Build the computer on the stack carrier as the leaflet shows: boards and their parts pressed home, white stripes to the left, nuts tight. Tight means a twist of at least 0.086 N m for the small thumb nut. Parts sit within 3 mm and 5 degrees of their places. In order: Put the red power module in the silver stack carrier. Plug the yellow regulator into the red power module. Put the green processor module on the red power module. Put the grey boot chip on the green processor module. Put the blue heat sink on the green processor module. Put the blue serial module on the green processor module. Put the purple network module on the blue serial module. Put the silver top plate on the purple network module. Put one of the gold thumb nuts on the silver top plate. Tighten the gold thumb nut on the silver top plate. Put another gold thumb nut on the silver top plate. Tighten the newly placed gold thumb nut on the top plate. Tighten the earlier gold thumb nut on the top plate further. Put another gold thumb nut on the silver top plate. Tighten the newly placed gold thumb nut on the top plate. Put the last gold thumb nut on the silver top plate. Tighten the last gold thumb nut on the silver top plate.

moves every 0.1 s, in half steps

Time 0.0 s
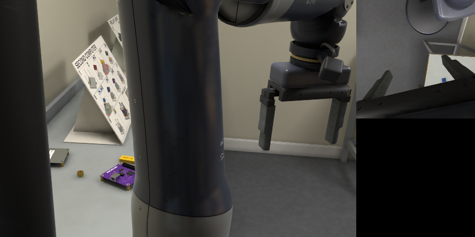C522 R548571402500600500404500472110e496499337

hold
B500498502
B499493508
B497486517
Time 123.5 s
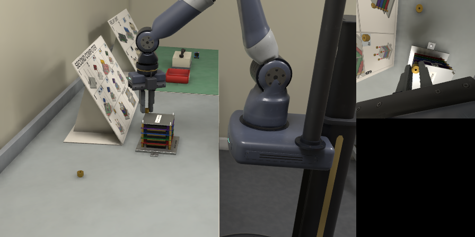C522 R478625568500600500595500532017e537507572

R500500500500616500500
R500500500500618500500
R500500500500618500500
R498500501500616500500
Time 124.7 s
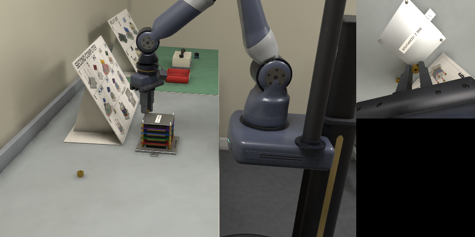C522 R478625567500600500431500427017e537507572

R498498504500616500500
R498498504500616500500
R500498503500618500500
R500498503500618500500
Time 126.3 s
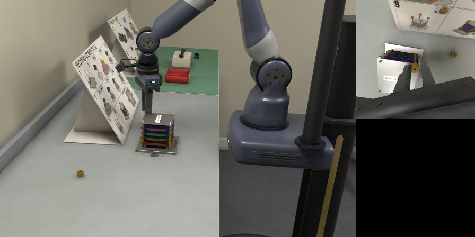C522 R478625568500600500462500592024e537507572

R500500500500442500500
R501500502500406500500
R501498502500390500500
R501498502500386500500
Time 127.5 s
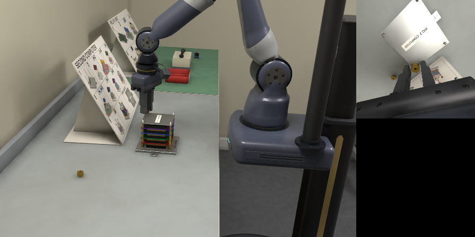C522 R478625567500600500462500408024e537507572

R501498502500388500500
R501498502500386500500
R501500502500384500500
R501500502500386500500
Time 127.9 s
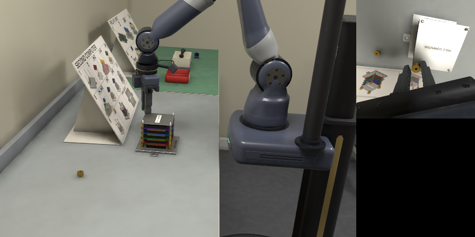C522 R478625568500600500536500407024e537507572

R501500502500388500500
R501498502500388500500
R500498500500386500500
R500498500500386500500
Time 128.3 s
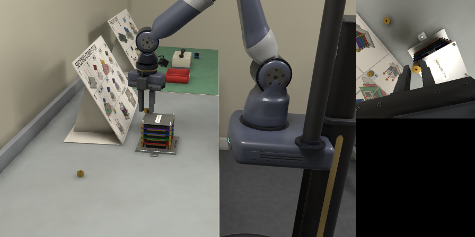C522 R478625568500600500597500478024e537507572

R503500500500388500500
R503500500500386500500
R501498502500384500500
R501498502500384500500
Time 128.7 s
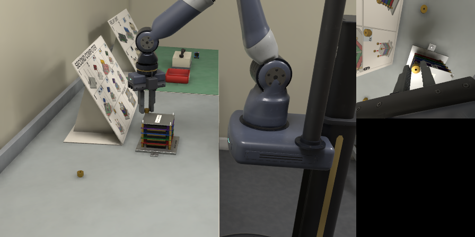C522 R478625568500600500580500560024e537507572

R501500502498388501500
R501500502498396501500
R501498502500434500500
hold
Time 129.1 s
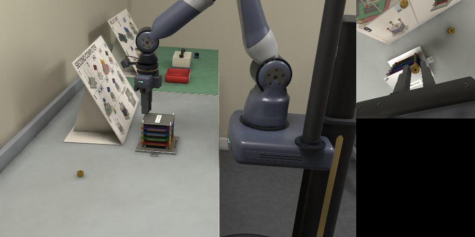C522 R478625568500600500522500598024e537507572

R500500500500496500500
hold
hold
R503498500500508500485
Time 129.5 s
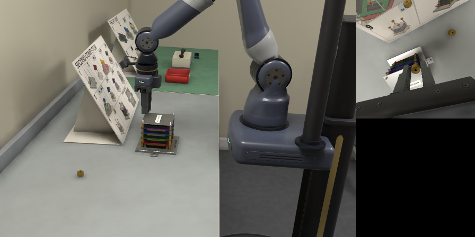C522 R478625568500600500520500598024e537507572

R503498500500514500500
R501498502500516500500
R501500502500524500500
R501500502500558500500
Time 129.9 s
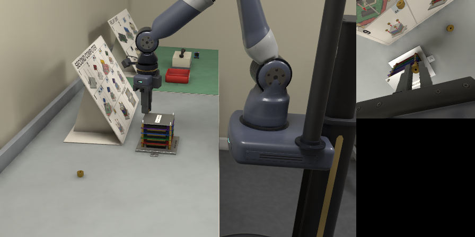C522 R478625567500600500533500594016e537507572

R501500502500594500500
R501500502501608502500
R501500502500614500500
R501500502500616500500
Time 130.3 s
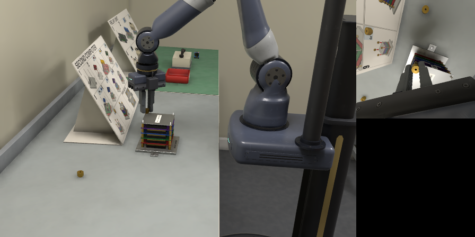C522 R478625568500600500590500544016e537507572

R501500502500614500500
R500500500500612500500
R500500500500614500500
R498500501500614500500
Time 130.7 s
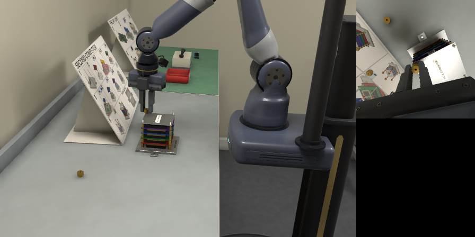C522 R478625568500600500591500460016e537507572

R498500501500614500500
R498498501500612500500
R498498501500616500500
R498498501500614500500
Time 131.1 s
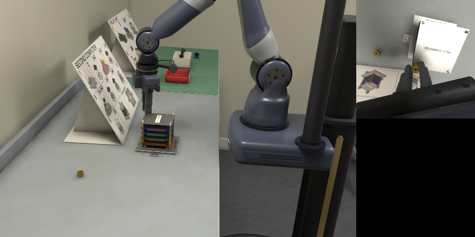C522 R478625567500600500528500404016e537507572

R498498501500614500500
R498498501500614500500
R500498503500616500500
R498498504500616500500
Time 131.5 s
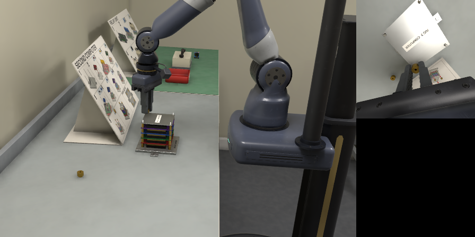C522 R478625567500600499445500416016e537507572

R498498504502614499500
R498498504502614499500
R500498503501614502500
R500498503501614502500
